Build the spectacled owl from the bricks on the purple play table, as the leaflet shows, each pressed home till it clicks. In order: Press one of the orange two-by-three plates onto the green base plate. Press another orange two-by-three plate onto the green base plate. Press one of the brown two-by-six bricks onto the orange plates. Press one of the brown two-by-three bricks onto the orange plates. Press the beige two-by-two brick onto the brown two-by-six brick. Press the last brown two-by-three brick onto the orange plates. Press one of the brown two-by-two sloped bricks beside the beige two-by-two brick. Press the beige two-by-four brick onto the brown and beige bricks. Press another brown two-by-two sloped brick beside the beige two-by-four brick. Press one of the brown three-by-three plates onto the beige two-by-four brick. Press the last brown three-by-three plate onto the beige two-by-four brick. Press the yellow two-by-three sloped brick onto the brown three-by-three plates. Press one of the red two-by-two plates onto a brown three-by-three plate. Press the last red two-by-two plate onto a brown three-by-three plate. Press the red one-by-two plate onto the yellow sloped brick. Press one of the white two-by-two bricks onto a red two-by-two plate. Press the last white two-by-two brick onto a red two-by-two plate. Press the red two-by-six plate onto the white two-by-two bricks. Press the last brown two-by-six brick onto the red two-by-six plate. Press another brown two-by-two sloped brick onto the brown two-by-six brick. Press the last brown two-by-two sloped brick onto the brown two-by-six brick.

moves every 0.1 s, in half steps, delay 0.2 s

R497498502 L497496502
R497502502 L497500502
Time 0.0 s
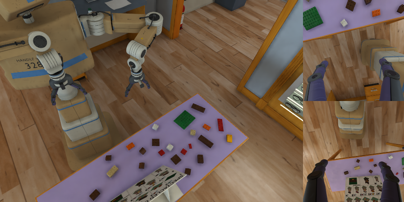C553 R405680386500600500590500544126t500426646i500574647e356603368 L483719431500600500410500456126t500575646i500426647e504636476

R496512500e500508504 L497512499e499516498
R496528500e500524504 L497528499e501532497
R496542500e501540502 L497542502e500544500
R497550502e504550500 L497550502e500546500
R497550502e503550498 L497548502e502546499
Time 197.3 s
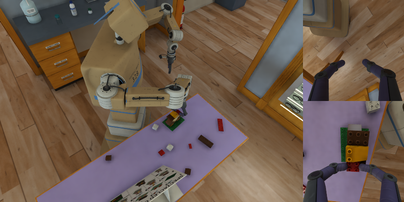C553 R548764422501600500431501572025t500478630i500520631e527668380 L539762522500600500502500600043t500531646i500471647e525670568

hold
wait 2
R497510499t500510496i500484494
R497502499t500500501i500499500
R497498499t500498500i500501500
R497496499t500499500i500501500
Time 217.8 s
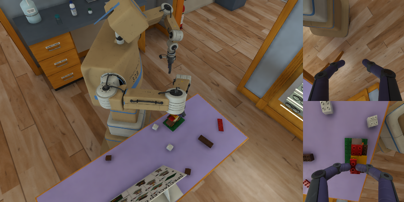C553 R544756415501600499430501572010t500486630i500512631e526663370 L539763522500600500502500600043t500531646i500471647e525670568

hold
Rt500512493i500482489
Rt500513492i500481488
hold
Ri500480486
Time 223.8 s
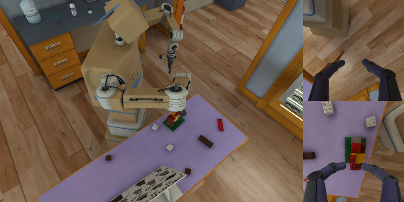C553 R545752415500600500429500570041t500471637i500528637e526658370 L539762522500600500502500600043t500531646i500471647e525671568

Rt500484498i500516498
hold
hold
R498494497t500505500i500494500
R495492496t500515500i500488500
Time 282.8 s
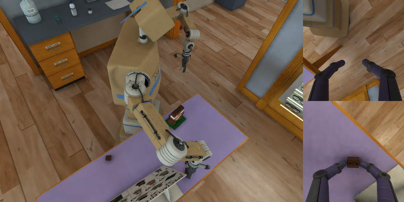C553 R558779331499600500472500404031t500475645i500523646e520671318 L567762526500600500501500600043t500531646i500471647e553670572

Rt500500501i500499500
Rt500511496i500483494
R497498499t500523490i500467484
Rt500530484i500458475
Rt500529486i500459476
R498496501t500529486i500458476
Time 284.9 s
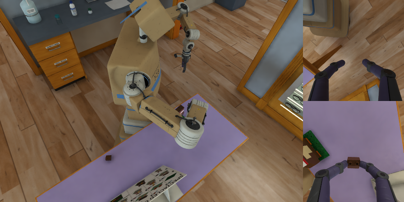C553 R554754376500600499524499403025t500479645i500520646e538658333 L567762526500600500501500600043t500531646i500471647e553670572

R487458625501458502500e549452618
R485466621501458502500e536456624
R486478616503460501500e524472615
R489492587502470499500
R492504558502480499500
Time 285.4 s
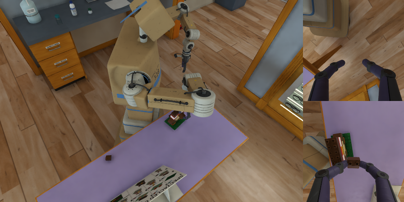C553 R551744408500600499559499419025t500479645i500520646e552649362 L567763526500600500501500600043t500531646i500471647e553670572

R496506527
R497506507
hold
hold
R497498499500498500500
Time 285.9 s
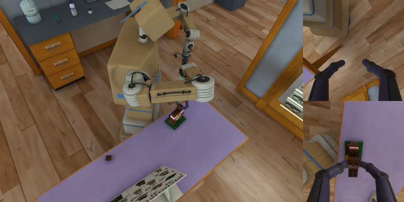C553 R550744422500600499570500429025t500479645i500520646e554648376 L567762526500600500501500600043t500531646i500471647e553670571

hold
hold
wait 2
R498498497
R497498495
hold
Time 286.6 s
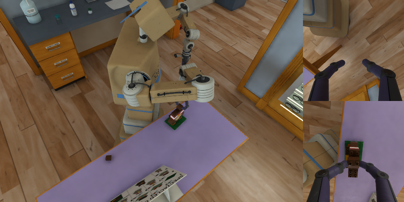C553 R550745422500600499571500430025t500479645i500520646e554649376 L567763526500600500501500600043t500531646i500471647e553670572

hold
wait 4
R499496498
R500494500
R507488507
R513488513
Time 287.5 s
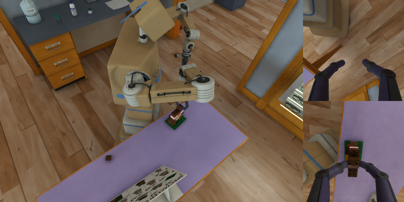C553 R550744422500600499571500430025t500479645i500520646e554649376 L567763526500600500501500600043t500531646i500471647e553670572

R513494513500502500500
R511504510
R503506505
R500504500
hold
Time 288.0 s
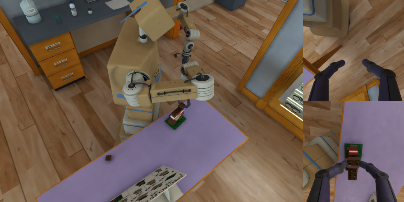C553 R553744425499600499571500429025t500479645i500520646e554648378 L567763526500600500501500600043t500531646i500471647e553670572

hold
R497498499
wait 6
R496502498
R496504498
R496506498
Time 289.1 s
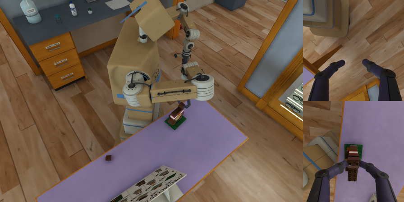C553 R553745425500600499571500429025t500479645i500520646e554649378 L567763526500600500501500600043t500531646i500471647e553670572

R497506499
R497508499
R499508498
R498508497
R498512497
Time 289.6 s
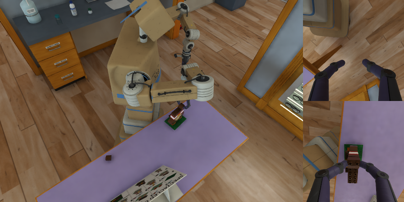C553 R553747425500600499570500429024t500479645i500520646e555650379 L567762526500600500501500600043t500531646i500471647e553670572

R498514497
R498512497
R498512497
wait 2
R498506497t500515494i500477491
R498500497t500501500i500499500
R496498498t500498500i500502500
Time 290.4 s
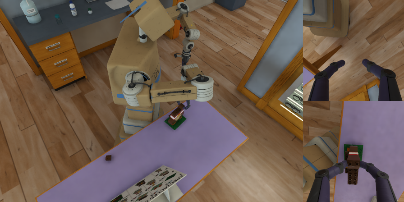C553 R553748425500600499571500429024t500479645i500520645e555651379 L567763526500600500501500600043t500531646i500471647e553670571

R496498498t500497500i500504500
Rt500494500i500507500
R497496499t500492501i500508501
R497494499t500494501i500506501
R499488498t500498501
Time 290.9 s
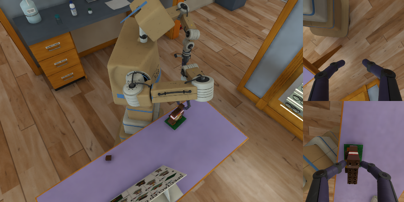C553 R553747424500600499570500429036t500473645i500526646e555651379 L567763526500600500501500600043t500531646i500471647e553670572

R497474492500502500500
R495460484500508500500
R489464457500524500500
R485480429500540500500
R486504403500554500500
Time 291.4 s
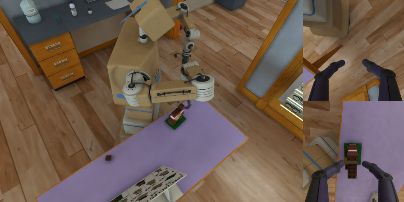C553 R552742423500600500568500426043t500470646i500530647e554648377 L567762526500600500501500600043t500531646i500471647e553670572

R484526389500564500500
R484540385500568500500
R484546389500568500500
R487542404498560501500e462530418
R488536422498550501500
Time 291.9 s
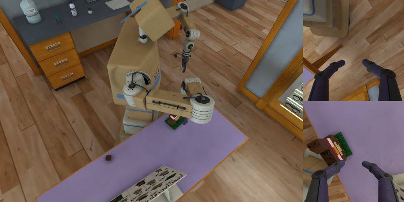C553 R549747397500600500521500402043t500470646i500530647e549651352 L567762526500600500501500600043t500531646i500471647e553670572

R492522450499532498500
R496510474499516498500
hold
hold
R498498501
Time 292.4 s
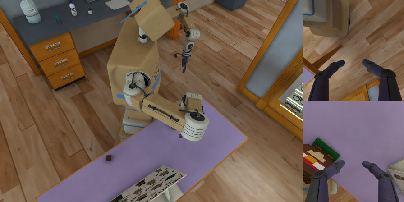C553 R548753382500600500490500401043t500470646i500530647e541657337 L567762526500600500501500600043t500531646i500471647e553670572

hold
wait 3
R498498501
hold
hold
hold
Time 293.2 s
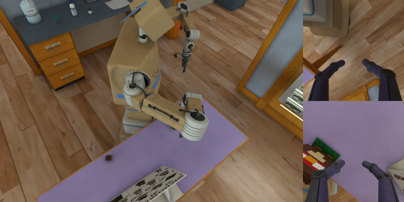C553 R548754383500600500490500401043t500470646i500530647e542657337 L567762526500600500501500600043t500531646i500471647e553670572

B499501497
B497504487
B494509472
B491514457
B489519444
B487522435
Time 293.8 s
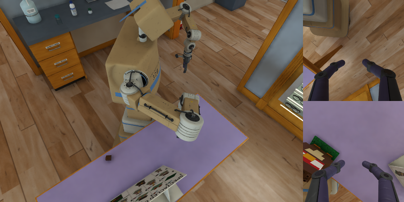C553 R543754382500600500484500401043t500470646i500530647e536657337 L570762524500600500507500600043t500531646i500471647e556670571

B486525426
B485526424
B485526423
B486525426
B487522434
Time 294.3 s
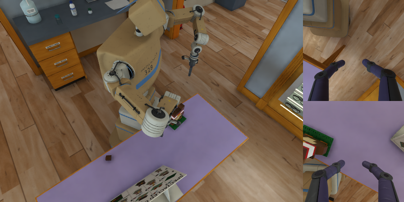C553 R520754384500600500461500408043t500470646i500530647e504657341 L581762515500600500531500595043t500531646i500471647e578670564

B488519444
B491515455
B494510468
B497505484
hold
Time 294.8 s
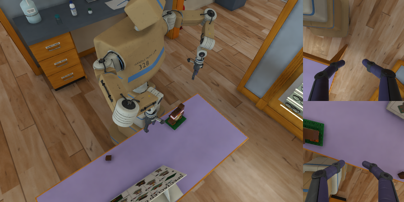C553 R501753389500600500443500418043t500470646i500530647e476657352 L588762505500600500550500587043t500531646i500471647e597670552

hold
hold
hold
R494498499500502500500
R489500490500504500500
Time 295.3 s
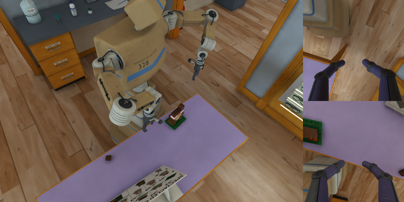C553 R500754389500600500441500419043t500470646i500530647e472657353 L589762504500600500551500586043t500531646i500471647e599670550

R471506473500514500500
R451512453500522500500
R429516434500532500500
R417520425500538500500
R407522424499542498500
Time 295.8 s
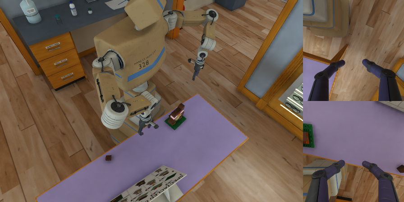C553 R494755383500600500433500426043t500470646i500530647e464658350 L589763504500600500551500586043t500531646i500471647e599670551

R404522431499542498500
R398520437498542501500
R394520442498542501500
R393520447498540501500
R393522452500540500500
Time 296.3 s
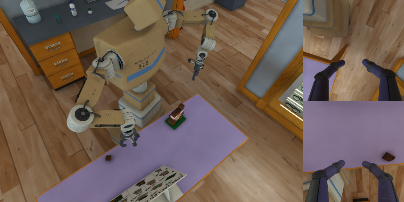C553 R469761364500600500410500456043t500470646i500530647e430663348 L589762504500600500551500586043t500531646i500471647e599670551

R396522455500540500500
R403522460498536501500
R427522471498528501500
R450522482498518501500
R477514491
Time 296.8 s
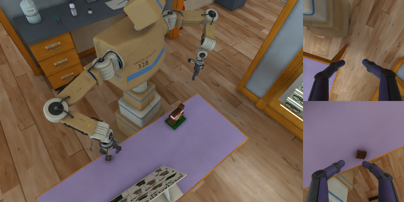C553 R443768352500600501401500488043t500470646i500530647e402667360 L589762504500600500551500586043t500531646i500471647e599670551

R493506497
hold
R499498503
R499498503500502500500
hold
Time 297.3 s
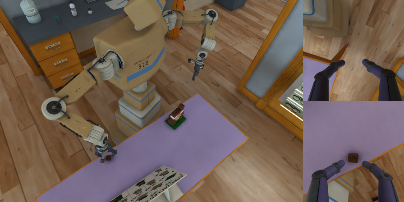C553 R439771350500600500400500494043t500470646i500530647e399667362 L589762504500600500551500586043t500531646i500471647e599670550

hold
hold
hold
R499496503
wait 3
R501502502
R501508502
R499526503
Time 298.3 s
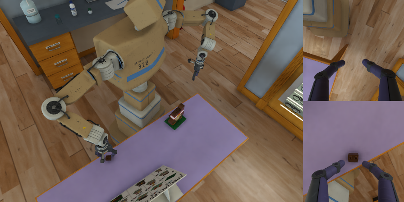C553 R439771350500600500400500495043t500470646i500530647e399667362 L589762504500600500551500586043t500531646i500471647e599670550

R499538503t500504500i500496500
R499532503t500507498i500489497
R501518502t500504500i500495500
R499506503t500504500i500496500
Rt500503501i500498501
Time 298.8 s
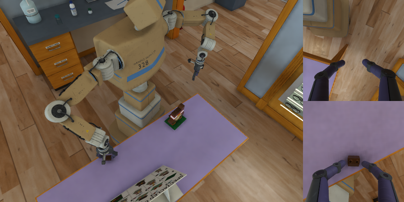C553 R439778350499600501400499495037t500473646i500527646e403668359 L589762504500600500551500586043t500531646i500471647e599670550

Rt500504500i500496500
Rt500499500i500499500
Rt500511496i500484494
Rt500522490i500468485
Rt500531485i500459476
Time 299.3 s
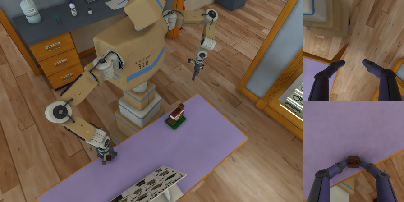C553 R439779350500600500400500495030t500476646i500523647e404668358 L589762504500600500551500586043t500531646i500471647e599670550

hold
Ri500460477
R498494501
R499486503
R505468504
R514452508500502500500
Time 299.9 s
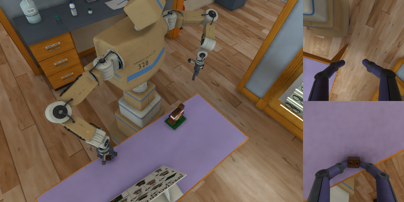C553 R439779350500600500400500495025t500479645i500521645e403668359 L589762504500600500551500586043t500531646i500471647e599670550

R539448520500508500500
R567450531500516500500
R595456541500522500500
R609462549500524500500
R614466556501524502500e620502450
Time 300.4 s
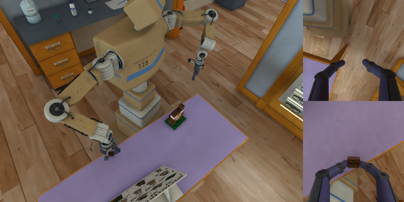C553 R447768354500600500400500500025t500480645i500521645e404667358 L589762504500600500551500586043t500531646i500471647e599670550

R616466559501526502500e634504457
R613468566500528500500e642498469
R608468566500528500500e643488483
R607468572502526499500e648474498
R604468574502526499500e646468514
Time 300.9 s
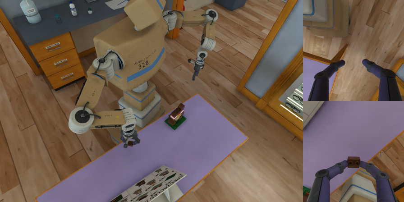C553 R476760367500600499402500522025t500480645i500521645e433666348 L589762504500600500551500586043t500531646i500471647e599670550

R602466575500528500500e644460529
R602466575500528500500e636464546
R600466576502526499500e619468553
R601468578502526499500e610474561
R601468578502526499500e603468572
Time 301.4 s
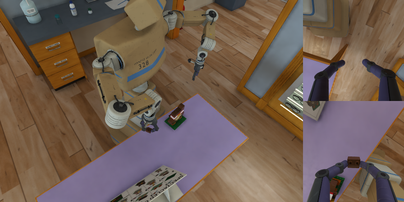C553 R503752386500600499410500544025t500480645i500521645e471658353 L589762504500600500551500586043t500531646i500471647e599670551

R600470576500526500500e595472582
R599468574499524498500e582480581
R588476567501522497500e567492579
R569488553501518497500e551500565
R545502533502512499500e532510543
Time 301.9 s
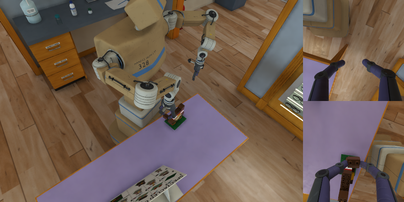C553 R529745406499600499423500563025t500480645i500521645e497651372 L589763504500600500551500586043t500531646i500471647e599670551

R519504514502506499500e515512519
R505502504
hold
R497500499
R497498499499500498500
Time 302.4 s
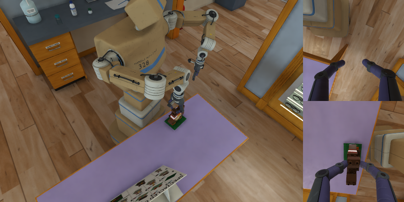C553 R540744414499600500429499571025t500480645i500521645e504652382 L589762504500600500551500586043t500531646i500471647e599670550

R497498499
hold
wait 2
R494498499
R493498497
hold
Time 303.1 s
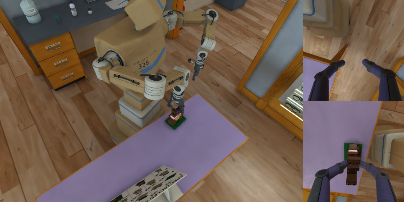C553 R541744414500600500429500571025t500480645i500521645e504652382 L589763504500600500551500586043t500531646i500471647e599670550

hold
R497498499
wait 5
R499498498
R500500496
R500502496
R498504497
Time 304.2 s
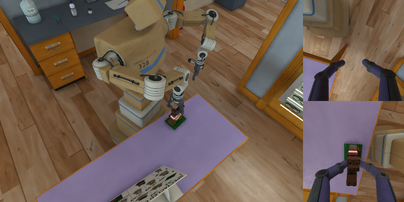C553 R540745413500600500429500571025t500480645i500521645e504652381 L589763504500600500551500586043t500531646i500471647e599670550

R497504499
R496504500
R496506500
R497508499
R497508499
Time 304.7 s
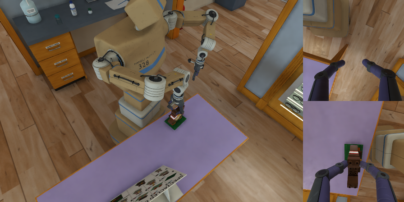C553 R541746413500600500429500571025t500480645i500521645e504653381 L589763504500600500551500586043t500531646i500471647e599670550

R497512499
R497514499
R497512499
hold
hold
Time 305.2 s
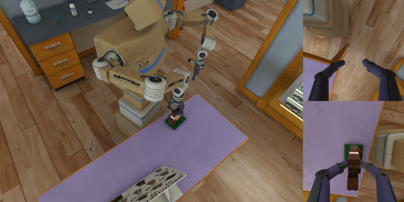C553 R541748413500600500429500571024t500480645i500521645e504655381 L589762504500600500551500586043t500531646i500471647e599670550

R497506499t500515495i500477492
R497500499t500499500i500499500
R497498499t500498500i500501500
R496498500t500496500i500503500
Rt500494500i500505500
R496496500t500492501i500507501
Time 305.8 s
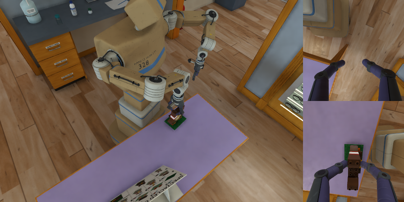C553 R541747413500600500429500571029t500478645i500523645e504654381 L589763504500600500551500586043t500531646i500471647e599670550

R497492499t500494501i500505501
R497486499t500497501
R492470503e497472502
R482452509e493452504
R459440526e487448499
